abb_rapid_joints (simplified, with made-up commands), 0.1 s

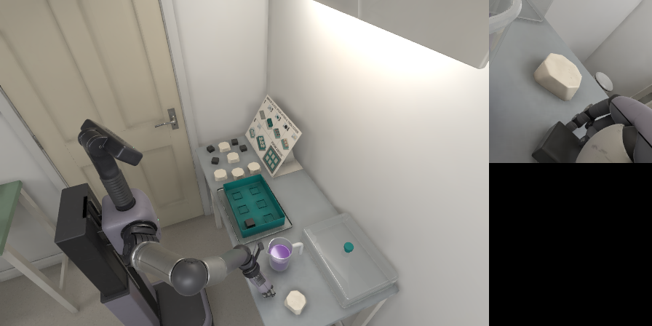R joints 141 50 9 119 61 62 -36, 455 -334 21, 16 5 -99, 30 -95 0, 30, tips 13 10 105, 13 68 105, 5 36 62, -8 34 55. Torso joints 748. Base. Camera 247 -737 1099, 24 69 -68, 94 -35 -3
MoveAbsJ [140.8,50.0,8.9,119.3,60.7,61.6,-36.0], v10, fine, tool0;
g_MoveTo 29.6;
Set_thumb [12.7,10.0,104.6];
Set_index [12.8,68.2,105.5];
Set_middle [5.3,36.2,62.3];
Set_ring [-8.2,33.6,55.2];
Set_torso [748.0];
Set_base [0.0,0.0,0.0];

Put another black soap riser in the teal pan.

g_MoveTo 24.9;
Set_thumb [12.7,14.0,104.6];
Set_index [12.8,63.2,105.5];
Set_middle [5.3,36.2,62.4];
Set_ring [-8.2,33.6,55.3];
Set_base [-0.1,0.1,0.0];
